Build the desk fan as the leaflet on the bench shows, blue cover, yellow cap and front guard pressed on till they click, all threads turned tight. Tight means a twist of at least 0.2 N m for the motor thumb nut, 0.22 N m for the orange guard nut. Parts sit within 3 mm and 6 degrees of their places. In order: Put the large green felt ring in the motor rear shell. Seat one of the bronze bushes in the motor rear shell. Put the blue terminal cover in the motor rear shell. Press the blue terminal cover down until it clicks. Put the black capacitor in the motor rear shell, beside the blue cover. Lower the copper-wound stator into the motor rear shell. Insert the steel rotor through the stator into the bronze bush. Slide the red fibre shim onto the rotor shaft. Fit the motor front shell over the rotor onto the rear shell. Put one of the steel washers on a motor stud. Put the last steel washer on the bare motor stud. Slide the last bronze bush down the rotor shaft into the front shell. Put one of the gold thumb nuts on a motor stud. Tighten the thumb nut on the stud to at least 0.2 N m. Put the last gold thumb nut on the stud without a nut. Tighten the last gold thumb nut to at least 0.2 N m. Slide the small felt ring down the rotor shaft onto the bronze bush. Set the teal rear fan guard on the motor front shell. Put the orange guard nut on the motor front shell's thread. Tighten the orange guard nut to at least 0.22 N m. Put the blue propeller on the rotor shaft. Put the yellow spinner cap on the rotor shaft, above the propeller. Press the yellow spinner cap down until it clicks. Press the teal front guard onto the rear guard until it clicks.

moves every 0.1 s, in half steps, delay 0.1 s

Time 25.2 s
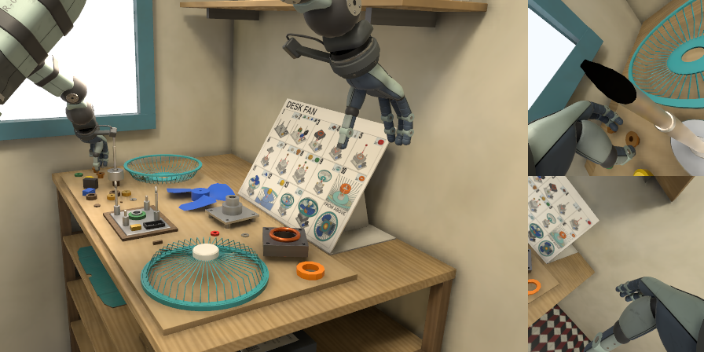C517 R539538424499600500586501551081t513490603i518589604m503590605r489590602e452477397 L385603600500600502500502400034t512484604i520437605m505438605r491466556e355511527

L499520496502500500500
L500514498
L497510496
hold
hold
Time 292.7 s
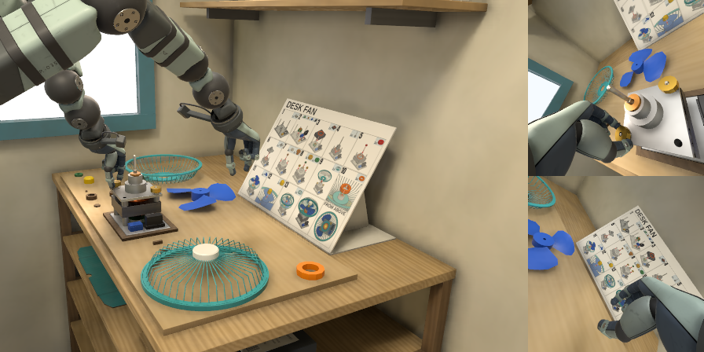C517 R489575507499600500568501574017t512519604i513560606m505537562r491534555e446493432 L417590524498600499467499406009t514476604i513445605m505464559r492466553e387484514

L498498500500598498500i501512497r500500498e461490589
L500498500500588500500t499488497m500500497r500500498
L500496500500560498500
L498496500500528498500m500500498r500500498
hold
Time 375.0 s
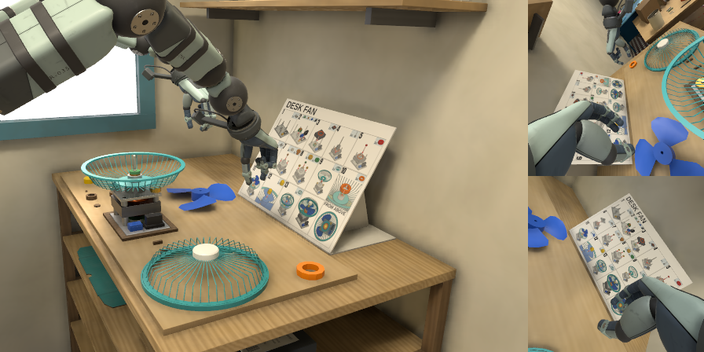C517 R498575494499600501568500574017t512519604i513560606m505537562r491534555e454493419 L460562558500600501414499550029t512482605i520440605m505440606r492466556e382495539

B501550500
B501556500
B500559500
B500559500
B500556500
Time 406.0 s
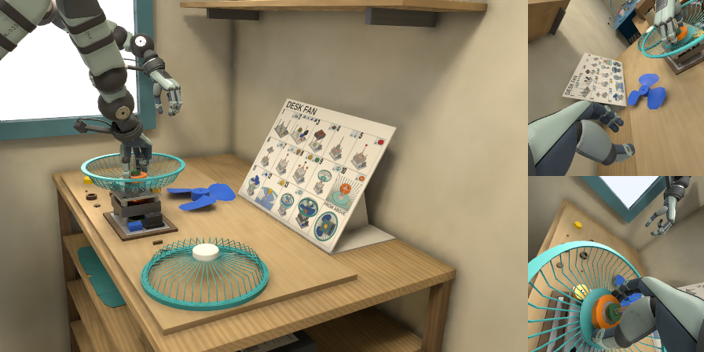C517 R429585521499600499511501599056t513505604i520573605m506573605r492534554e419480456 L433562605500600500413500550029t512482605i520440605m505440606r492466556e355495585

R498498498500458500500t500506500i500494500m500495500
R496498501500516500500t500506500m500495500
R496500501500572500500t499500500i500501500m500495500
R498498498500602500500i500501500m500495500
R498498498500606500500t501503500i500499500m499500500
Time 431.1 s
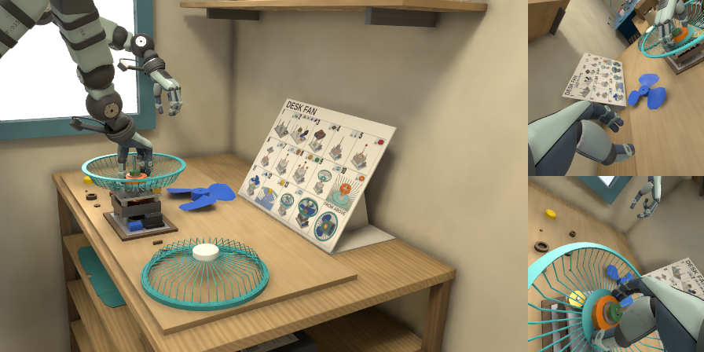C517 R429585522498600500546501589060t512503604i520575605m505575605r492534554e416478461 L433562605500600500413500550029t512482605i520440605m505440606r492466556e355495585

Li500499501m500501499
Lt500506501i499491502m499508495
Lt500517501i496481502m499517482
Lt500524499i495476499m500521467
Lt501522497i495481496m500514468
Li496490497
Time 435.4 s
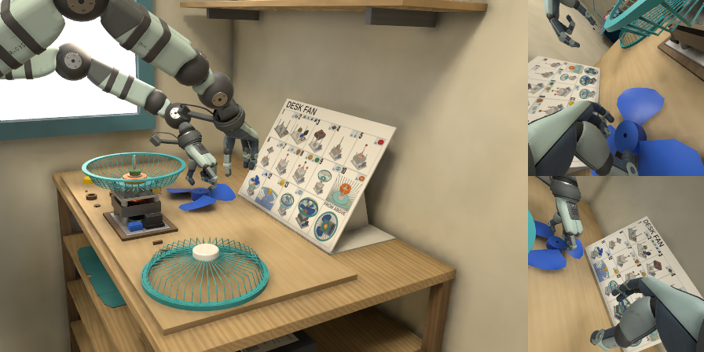C517 R489575509499600500557501582059t512503604i520575605m505575605r492534555e428490449 L463605560500600500420500560034t512492592i512428594m505463562r492466555e381527566

L496520501
R496498501 L496512499
L496504499t502501500
L494504499
Lt503501501
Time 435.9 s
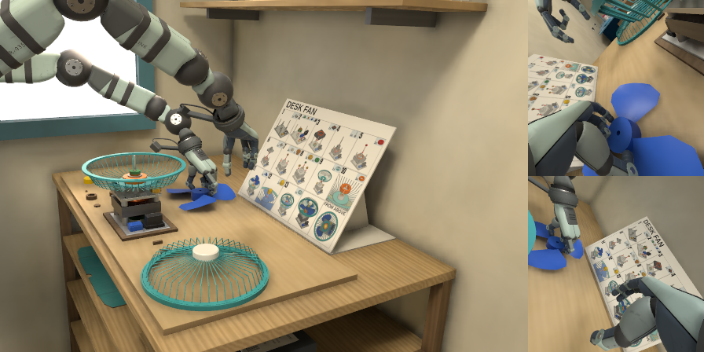C517 R488575509499600500557501582059t512503604i520575605m505575605r492534555e428490449 L463609560500600500420500560034t512493592i512428594m505463562r492466555e382531566

Lt501497499i500502498
Lt501495499i501505498
Lt500495499
Li500504499
Lt501495500i500504500
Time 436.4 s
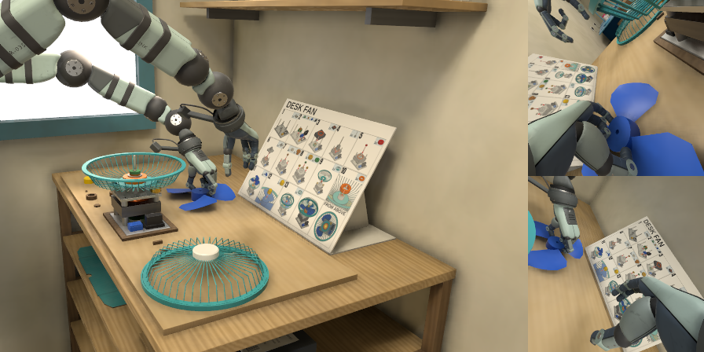C517 R488575509499600500557501582059t512503604i520575605m505575605r492534555e428490449 L463609560500600500420500560027t512488591i513433592m505463562r492466555e382531566

Lt501499500i500501500
Lt501497499i501503499m500500499r500500499
Lt501494499i501506498m500500497r500500497
L496496499t501493499i501507498
L496486499t500494499m500500497
L496474501t500493499m500500497r500500498
L498462500r500500498
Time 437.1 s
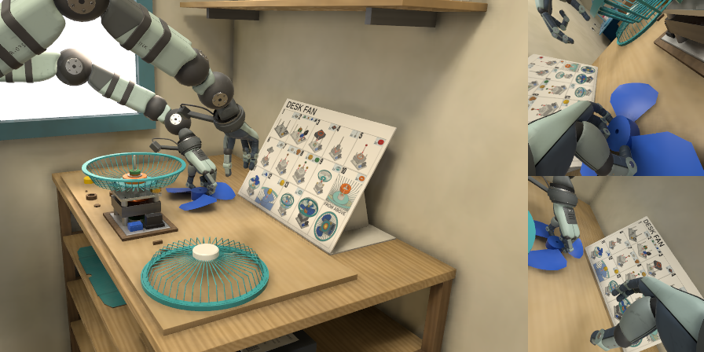C517 R489575509499600500557501582059t512503604i520575605m505575605r492534555e428490449 L463608560500600500420500560025t513486590i513434591m505463559r492466552e382530566

L496460499m500500497r500500498
L496472499
Lm500500498r500500498
L496498501m500500498
hold
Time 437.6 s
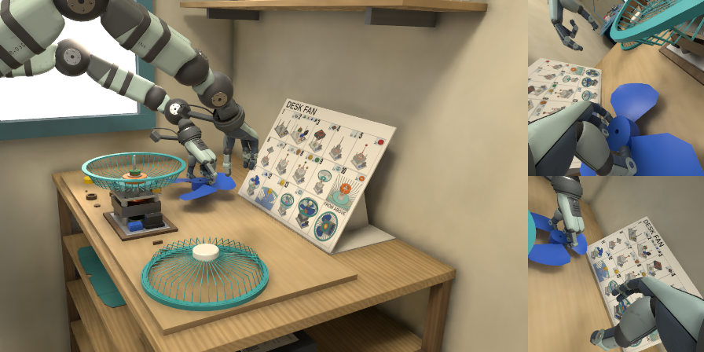C517 R488575509499600500557501582059t512503604i520575605m505575605r492534555e428490449 L463602560500600500420500560025t513486590i513434591m505463555r492466549e381524566

L496492501m500499498r500499498
L496470499500496502500
L498442498500492502500
L500414498501486504500
L504396497501484506500r500499500
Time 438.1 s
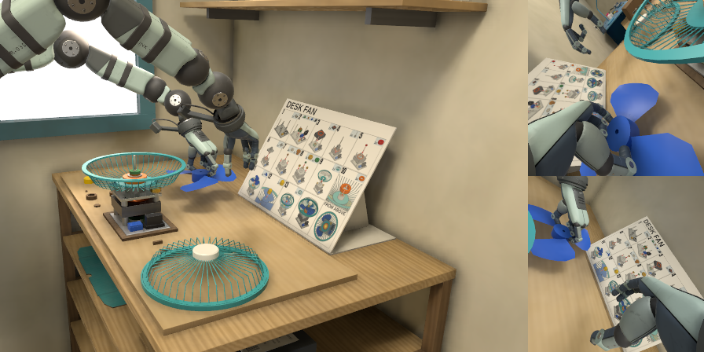C517 R489575509499600500557501582059t512503604i520575605m505575605r492534555e428490449 L463594560499600500418499557025t513486590i513434591m505462553r492465547e381519565

L522392496502482508500
L535402489502482508500
L526424468502482508500
L502446447501484506500
L464464434501484506500
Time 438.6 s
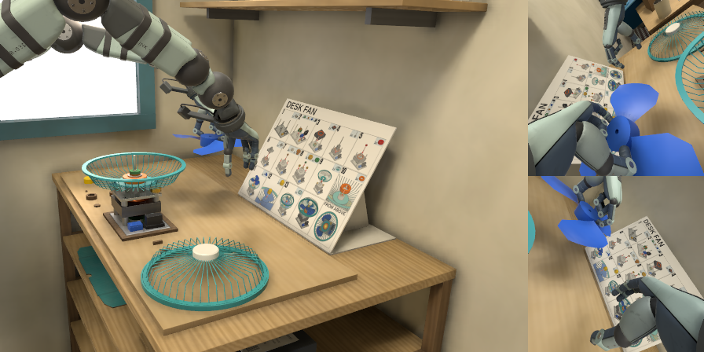C517 R489576509499600499557501582059t512503604i520575605m505575605r492534555e428490449 L469570555491600501410492543025t513486590i513434591m505462553r492464547e380510559

L434476436503484505500
L416482435503484505500
L411486434501484506500
L409488433500482508500e447430468
L409488433502482508500e445440482
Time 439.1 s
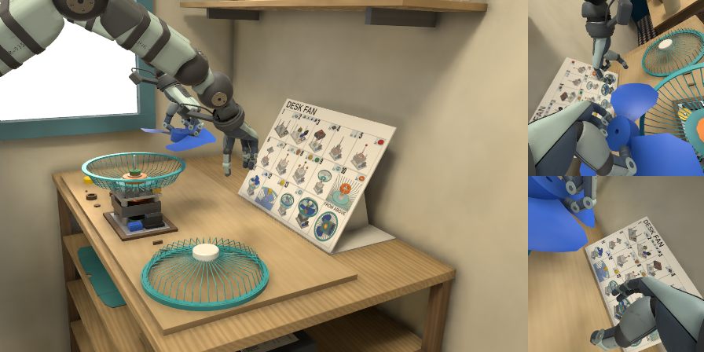C517 R488575509499600500557501582059t512503604i520575605m505575605r492534555e428490449 L451565538486599501405486528025t513486590i513434591m505462553r492464547e371486545

L411492432502484508500e451450489
L413500434502484508500e461464487
L435516452501488506500e483486497
L464534473501492504500e505506503
L486530491e515512503
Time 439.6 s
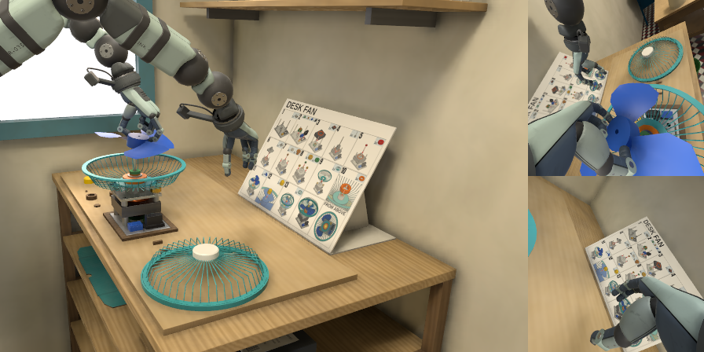C517 R488575509499600500557501582059t512503604i520575605m505575605r492534555e428490450 L431566522481598500403481515025t513486590i513434591m505462553r492464547e358474541

hold
hold
hold
hold
hold
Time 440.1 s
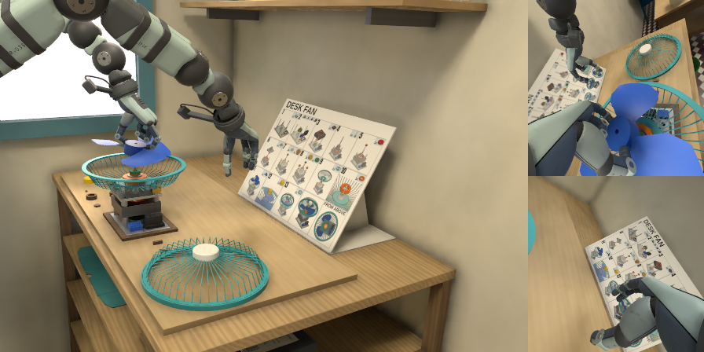C517 R488575509499600500557501582059t512503604i520575605m505575605r492534555e428490450 L430569521480598500403480514025t513486590i513434591m505462553r492464547e360475542

hold
L496502501
L496502501
L496502501
L498502500
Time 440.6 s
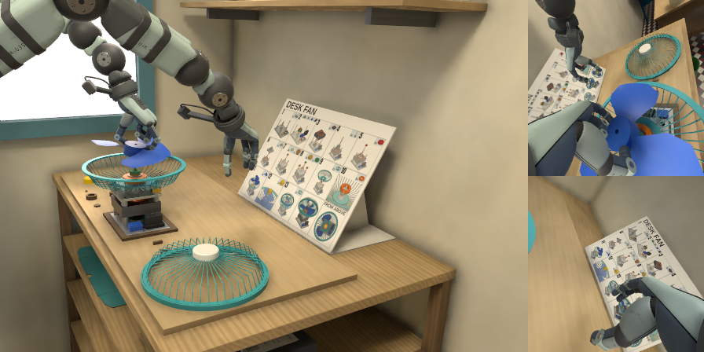C517 R489575509499600500557501582059t512503604i520575605m505575605r492534555e428490450 L430570521480598500403480514025t513486590i513434591m505462553r492464547e360475542

L496504501
hold
L492500502
L492498502
L492498502
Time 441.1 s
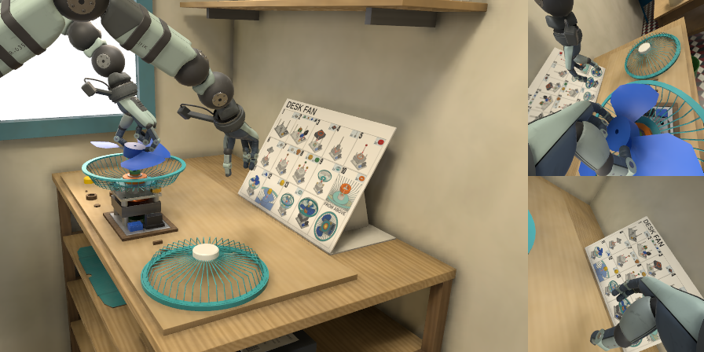C517 R489575509499600500557501582059t512503604i520575605m505575605r492534555e428490450 L430571521480598500403480514025t513486590i513434591m505462553r492464547e360475542

L490498500499500494500
L488498500498498488500
L488500500498498478500
L490500502496500470500
L492500502498500478500
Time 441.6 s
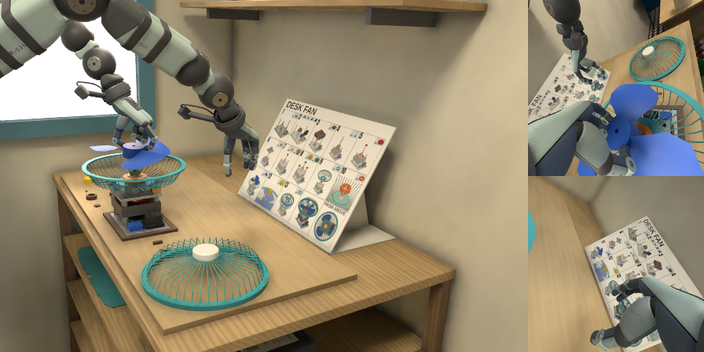C517 R489575509499600500557501582059t512503604i520575605m505575605r492534555e428490450 L429571521491600498401492513025t513485591i513433591m505462553r492464547e358473543

L494498501498500490500
hold
hold
L496512501496500503500
L496524501493500504500
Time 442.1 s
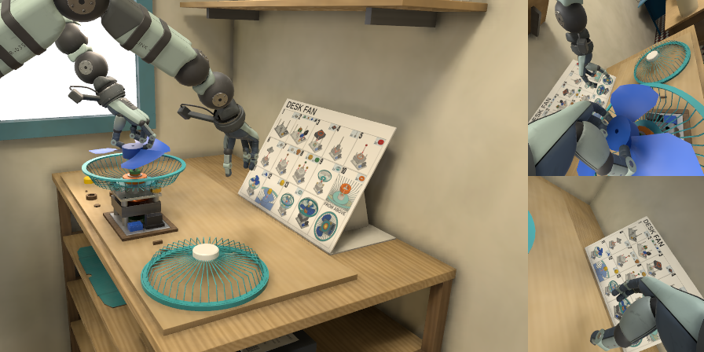C517 R489575509499600500557501582059t512503604i520575605m505575605r492534555e428490450 L429571521498600497401499514025t513486591i513433591m505462553r492464547e357472544

L498530500
L498528500
L496522499
L496514499t501496499i501506499
L496506501t500499500i500502500
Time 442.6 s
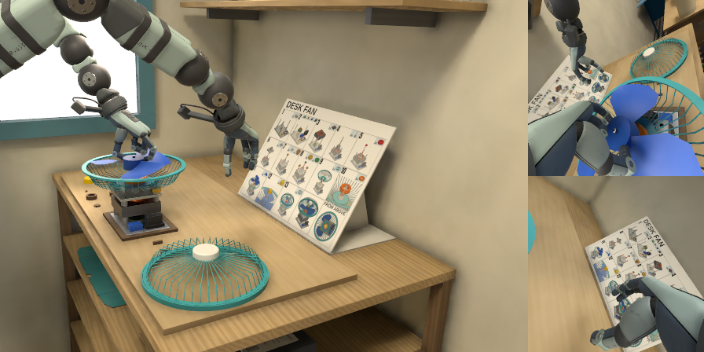C517 R489575509499600500557501582059t512503604i520575605m505575605r492534555e428490450 L429578521497600494401498514025t513486590i513433591m505462553r492464547e361476546

L496502501t500501500i500499500
hold
Lt499501500
Li500499500
Lt500503501i500498501
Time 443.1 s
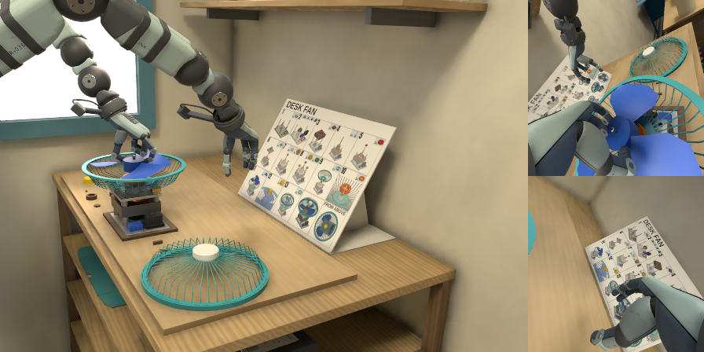C517 R488575509499600500557501582059t512503604i520575605m505575605r492534555e428490450 L429579521497600494401498514027t512487591i513431591m505462553r492464547e362477546

Li500497502
Lt501503501i500498501
Li499500500
Li500501500
hold
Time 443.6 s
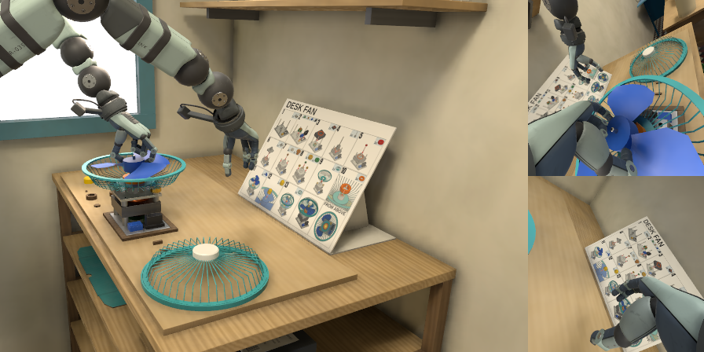C517 R488575509499600500557501582059t512503604i520575605m505575605r492534555e428490450 L429579521497600494401498514032t512490591i513429593m505462553r492464547e362477546

hold
L496480503
L492460510t500500501
L474450532m500501502r500501502
L454452554t500501500m500500505r500501504
L445458570m500500505r500501504
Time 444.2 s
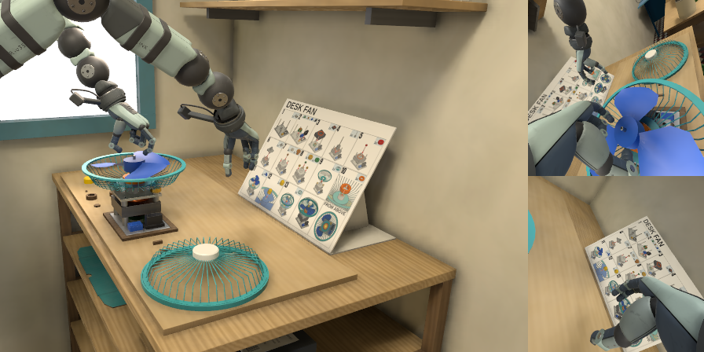C517 R489575509499600500557501582059t512503604i520575605m505575605r492534555e428490450 L427572524497600494401498514032t512491592i513430593m505463553r492464548e356473548

L445468572m500500505r500501505
L458492555m500500504r500501504
L476516531m500501504
L490518512r500500502
hold
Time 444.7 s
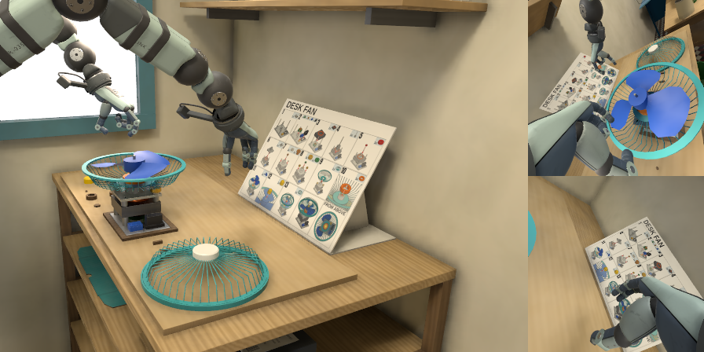C517 R488575509499600500557501582059t512503604i520575605m505575605r492534555e428490450 L416567539497600494401498514032t512491592i513430593m505463561r492466554e344468558

hold
hold
hold
Lt501502503i500497504m500500504
L498500500t501506509i502491510m499495520
